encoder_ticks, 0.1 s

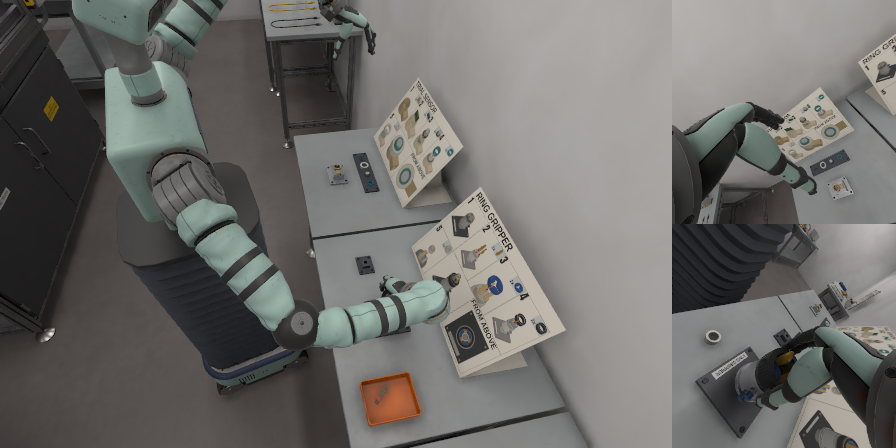R joints 23 60 -25 68 134 -99 -68, 402 -422 109, 2 2 -100, -1 100 2, 68, tips 13 -1 105, 17 79 105, 4 79 105. L joints 122 48 -84 93 121 -98 102, 476 38 545, 0 0 -100, -100 0 0, 81, tips 13 10 103, 18 -89 104, 3 -90 105. Torso joints 417. Base. Camera 88 -750 960, 26 57 -78, 92 -39 2
2308,2736,1767,2825,3578,925,1273,68,13,-1,105,17,79,105,4,79,105,3441,2598,1094,3109,3423,939,3205,81,13,10,103,18,-89,104,3,-90,105,417,0,0,2048

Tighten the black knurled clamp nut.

2432,2683,1685,2699,3646,664,1143,69,13,-2,104,17,79,105,4,79,105,3441,2599,1094,3110,3424,938,3206,81,13,10,103,18,-89,104,3,-90,105,417,0,0,2048
